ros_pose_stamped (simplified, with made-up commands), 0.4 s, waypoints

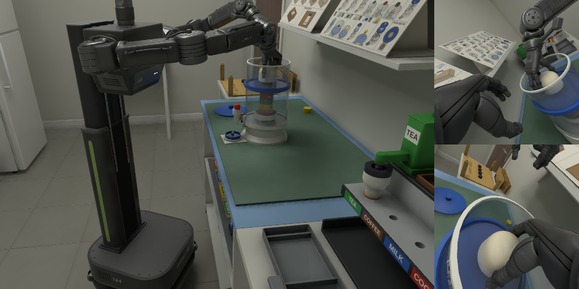R 542 217 286, -1 -1 -100, 19 98 -1, 77, tips 12 -5 105, 20 87 105, 5 82 105, -8 33 55, -18 32 50. L 483 379 393, 31 -20 -93, -78 50 -37, 48, tips 13 -9 104, 20 -69 105, 5 -70 105, -9 -34 56, -18 -33 50. Base. Camera 814 -1079 603, -32 84 -43, 94 35 -1
right_pose: {position: {x: 0.5418, y: 0.2173, z: 0.2863}, orientation: {x: -0.095, y: -0.996, z: 0.005, w: 0.004}}
right_gripper: {position: 0.0772}
right_thumb: {thumb_x: 0.0122, thumb_y: -0.0051, thumb_z: 0.1048}
right_index: {index_x: 0.0198, index_y: 0.0873, index_z: 0.1049}
right_middle: {middle_x: 0.0051, middle_y: 0.0820, middle_z: 0.1053}
right_ring: {ring_x: -0.0079, ring_y: 0.0333, ring_z: 0.0549}
right_little: {little_x: -0.0177, little_y: 0.0325, little_z: 0.0497}
left_pose: {position: {x: 0.4829, y: 0.3786, z: 0.3930}, orientation: {x: -0.471, y: 0.861, z: -0.167, w: 0.089}}
left_gripper: {position: 0.0477}
left_thumb: {thumb_x: 0.0127, thumb_y: -0.0092, thumb_z: 0.1044}
left_index: {index_x: 0.0200, index_y: -0.0692, index_z: 0.1052}
left_middle: {middle_x: 0.0055, middle_y: -0.0697, middle_z: 0.1051}
left_ring: {ring_x: -0.0086, ring_y: -0.0339, ring_z: 0.0556}
left_little: {little_x: -0.0181, little_y: -0.0329, little_z: 0.0500}
base: {forward: 0.0000, left: 0.0000, turn_left: 0.000}

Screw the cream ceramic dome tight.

right_pose: {position: {x: 0.5412, y: 0.2176, z: 0.2878}, orientation: {x: -0.191, y: -0.982, z: -0.001, w: 0.002}}
right_gripper: {position: 0.0657}
right_thumb: {thumb_x: 0.0123, thumb_y: 0.0046, thumb_z: 0.1064}
right_index: {index_x: 0.0198, index_y: 0.0825, index_z: 0.1062}
right_middle: {middle_x: 0.0049, middle_y: 0.0768, middle_z: 0.1053}
right_ring: {ring_x: -0.0079, ring_y: 0.0334, ring_z: 0.0535}
right_little: {little_x: -0.0178, little_y: 0.0325, little_z: 0.0482}
left_pose: {position: {x: 0.4826, y: 0.3786, z: 0.3932}, orientation: {x: -0.471, y: 0.862, z: -0.166, w: 0.090}}
left_gripper: {position: 0.0480}
left_thumb: {thumb_x: 0.0119, thumb_y: -0.0091, thumb_z: 0.1044}
left_index: {index_x: 0.0202, index_y: -0.0687, index_z: 0.1052}
left_middle: {middle_x: 0.0055, middle_y: -0.0698, middle_z: 0.1051}
left_ring: {ring_x: -0.0086, ring_y: -0.0338, ring_z: 0.0561}
left_little: {little_x: -0.0179, little_y: -0.0329, little_z: 0.0501}
base: {forward: 0.0001, left: -0.0003, turn_left: 0.000}
